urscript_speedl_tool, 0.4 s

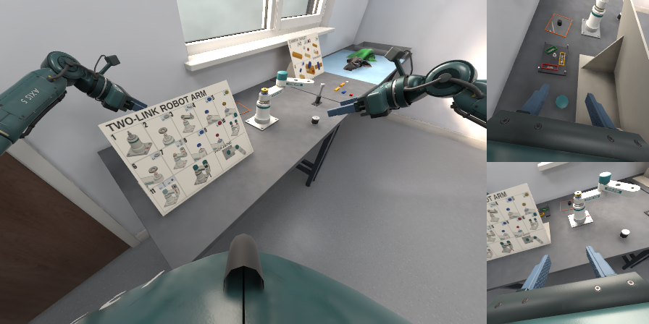R 282 243 467, -54 59 60, 74 -1 67, 68. L -331 289 540, 49 75 45, 67 0 -74, 70. Base. Head 0 45. Camera 496, 0 71 71, 100 0 0

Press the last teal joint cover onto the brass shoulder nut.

speedl(in_tool([0.000, 0.000, 0.000, 0.00, 0.00, 0.00]), a=5) # right
rq_move(98) # right
speedl(in_tool([-0.149, -0.002, 0.169, -0.03, 0.03, 0.04]), a=5) # left
rq_move(94) # left
set_base([0.000, 0.000, 0.000])
set_head([0.00, 0.00])
